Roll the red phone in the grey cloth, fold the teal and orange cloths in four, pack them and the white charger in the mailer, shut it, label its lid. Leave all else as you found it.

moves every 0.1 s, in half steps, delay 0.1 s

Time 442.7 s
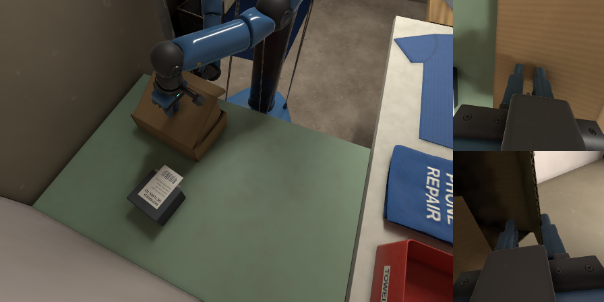C562 R452640400454441434533419549036e481612489 L452642361479597514557500582018e528588400

R500504498510500495500 L500502500500498502500
R500508500513498491500
R500508500517498489500
R500508498519500489500 L500502500
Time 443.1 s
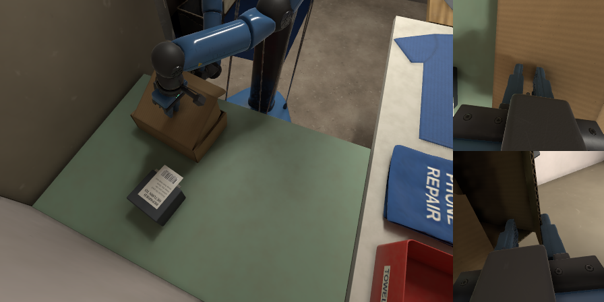C562 R452641400452449429528414543036e481612497 L452643361478597514556501583018e529588401

R500508498517500489500
R500508498517500487500 L500502500502500500500
R500508498519500487500
R500508498519500489500 L500502500
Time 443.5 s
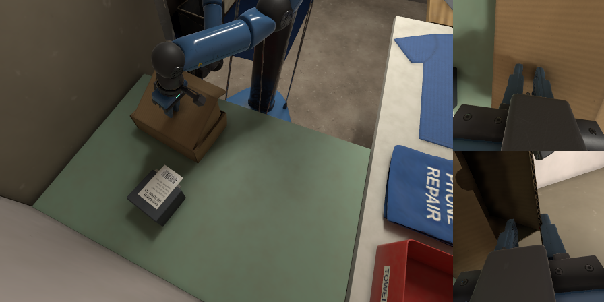C562 R452643400448464423520407530036e480610505 L452643361478596515556500583018e529588400

R500508500517500489500
R500506500517500489500
R498506500519500489500 L500500500
R498506500519500487500
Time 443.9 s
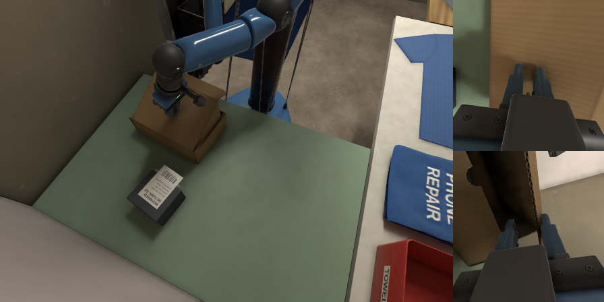C562 R452644399445479419512402517036e479609512 L452643361478596515556500583018e529588400

R498506498517500487500 L500500500
R500508498517500489500
R500508500517500489500 L500502500
R500506500519500487500
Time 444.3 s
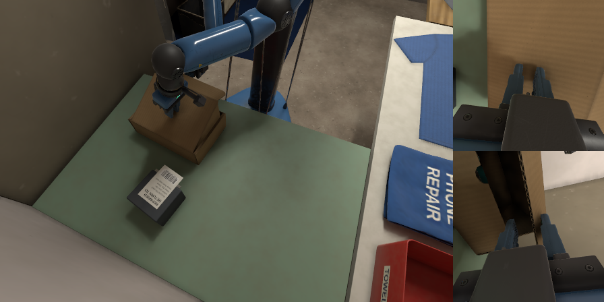C562 R452645399444493417504400505036e478607516 L452643361478596515556500583018e529588400

R498506500519500487500
R498506500517500489500 L500500502
R500506500517500489500
R500506500519500489500 L502502500
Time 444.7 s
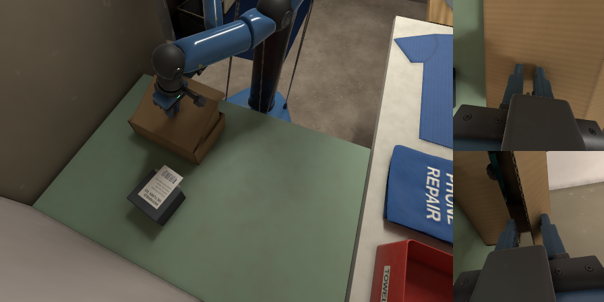C562 R452647399444512418493401490036e478606520 L452644361478596515556500583018e529588401

R500506500519500487500 L502502500
R500506500517500487500
R500508500517502489500 L500502502
R500508500519502489500
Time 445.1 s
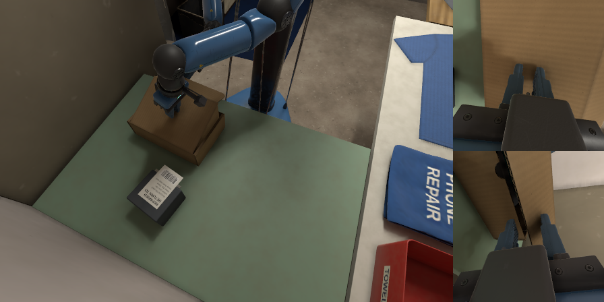C562 R452648400446528420484404477036e479605522 L452644361478596515556500583018e529589401

R500506498519500487500 L500502500
R500506500517500487500 L500504500
R500508500517500489500 L502504502
R500506500515500491500
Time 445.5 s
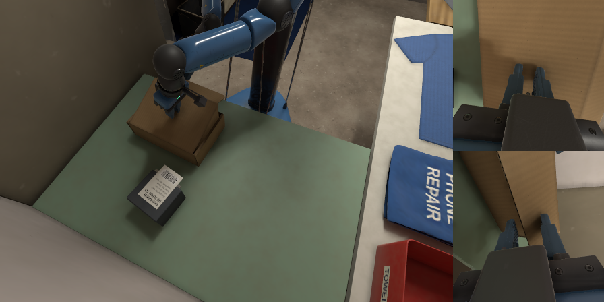C562 R452649400449543425476410464036e481605521 L453645361478596515556500583018e529589401

R500504500510500493500
L500502500
R500502500502500498500
L500500500
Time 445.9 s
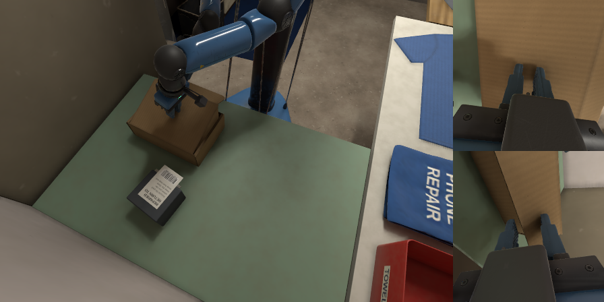C562 R452650400451549428472413459036e481605521 L453645362478596515556500583018e529589401

hold
hold
R500500500
L500498500
R500498500e500510502 Le500512500
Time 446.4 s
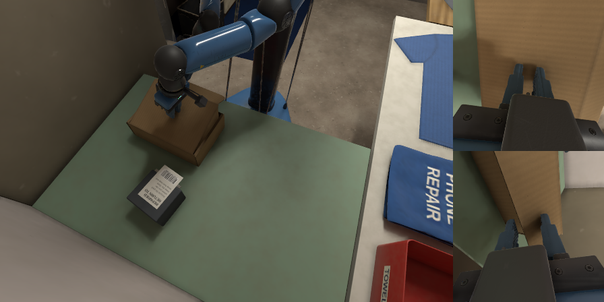C562 R452650400452550428472413459036e481605521 L453645362478596515556500583018e529589401

Re500522502 Le500522500
Re500528504 Le498528500
Re500532504 Le498530498
Re500536502 Le496534498
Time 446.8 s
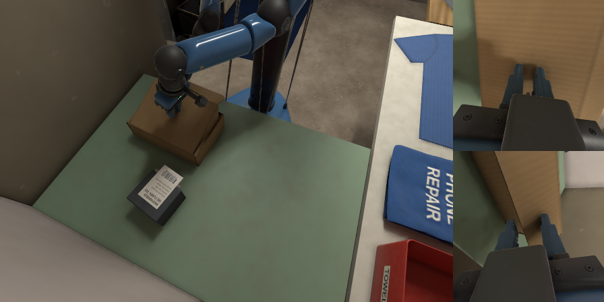C562 R452650400452550428472413459036e481611522 L453645362478596515556500583018e529595401

Re500538502 L500498500e496534498
Re500538500 Le496532496
R500500498e500536500 Le496530496
Re500532498 L500500500e496526496
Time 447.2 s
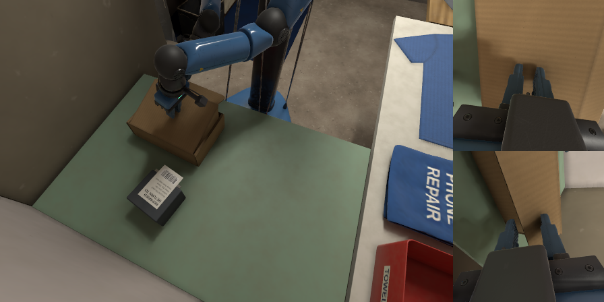C562 R452650400452550428472413459036e481617522 L453645362478596515556500583018e529601401

R500502498e500524498 Le496520498
Re500518498
hold
L500502500
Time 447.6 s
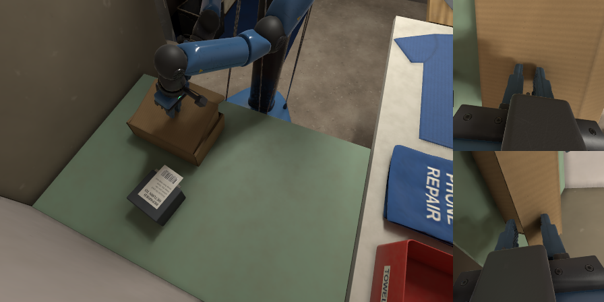C562 R452650400452550428472413459036e481623522 L453645362478596515556500583018e528605400

hold
hold
L500500498
R498496498498500504500 L495494490498498500500
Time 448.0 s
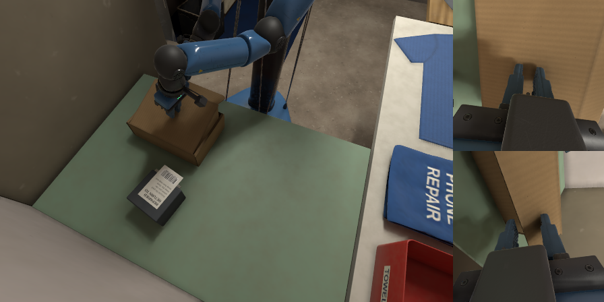C562 R452650400451550428472413459036e481623522 L453645362478596515556500583018e528605400

R498492498497500508500 L489488481496494502500
R496490498495500510500 L482484473496490502500
R496486496493500512500 L480484465494488502500
R496484496491502513500 L477490461494488502500
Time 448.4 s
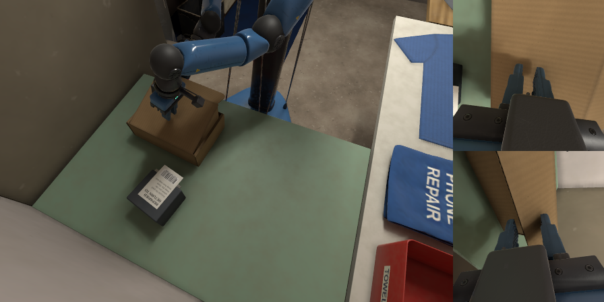C562 R451648400448544427477410462036e481623523 L450642357476596511551503586018e526603398

R498484496489502511500 L475496461494490502500
R498484496489502509500 L475504461494494504500
R498484496488500507500 L475510461494496506500
R498484496488500507500 L477516461494498506500
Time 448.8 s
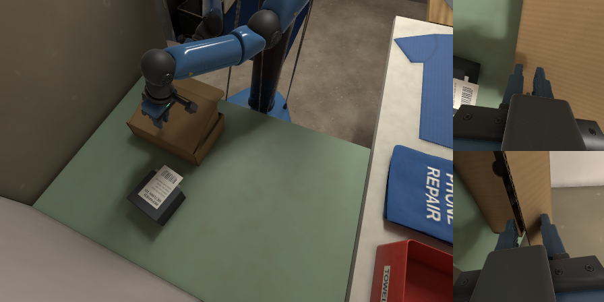C562 R451644399444534424484406470036e479622523 L444642348473596506546507589018e523598395

R498482496487502509500 L478520465494498504500
R497478492485502509500 L480524469494498504500
R495476490483502509500 L480528471494498506500
R495474492483502511500 L484534477494498506500
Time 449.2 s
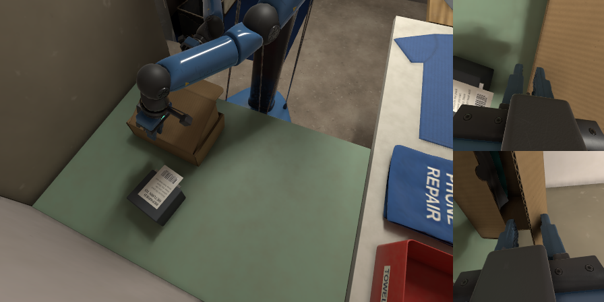C562 R450639397442520421491402482036e478622523 L439648340469595501544513589018e519590390

R497472492481502511500 L489536485494498506500
R498474494481504511500 L495536492494498504500
R500476498481504511500 L498534496496498502500
R500482498485502509500 L498528498
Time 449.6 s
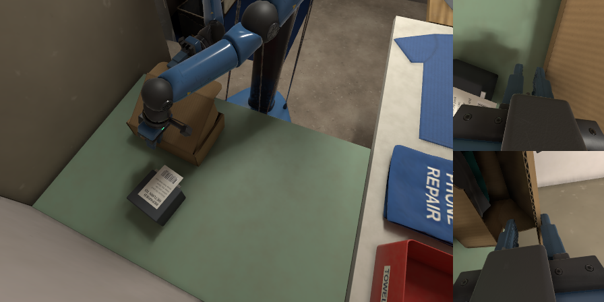C562 R450634396439504421499400496036e477623521 L438656338466594498542517589018e519588389

R500488500490500505500 L500518498498500502500
R500494500494500502500 L500508500
hold
hold
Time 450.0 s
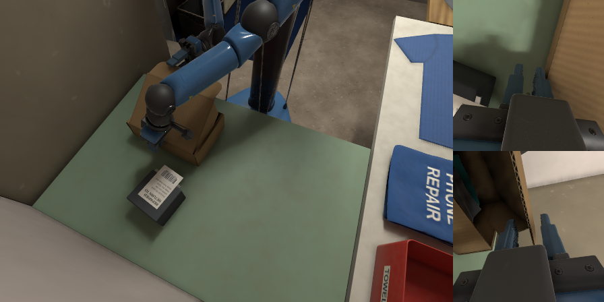C562 R450632396439498421501400501036e477623521 L437659338465594497542518589018e518588389

hold
R500500500500500500464
hold
hold
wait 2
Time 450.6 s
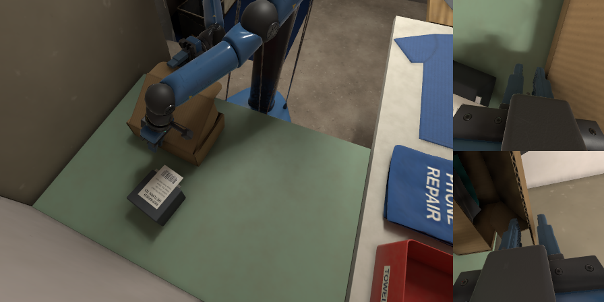C562 R450632396439498421501400502013e477623521 L437659338466594497542518589018e518588389

hold
hold
hold
R500502500496500502500
